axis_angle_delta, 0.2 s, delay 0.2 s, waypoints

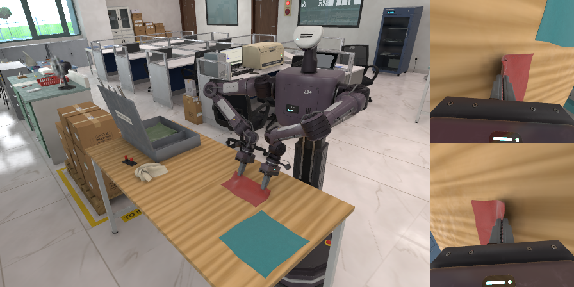R 285 -249 839, 43 -10 -90, -87 20 -44, 2. L 326 -82 840, 43 -11 -90, 87 -21 44, 2. Base. Camera 1374 455 1674, -70 -56 -44, -60 80 -5

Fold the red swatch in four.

right position: -1.2 0.2 -1.1; rotation: -0.24 -0.97 -0.01 3.7; gripper: 1.5
left position: -1.5 0.4 -1.3; rotation: -0.14 -0.99 0.00 3.3; gripper: 1.5
base: 0.0 0.0 0.0
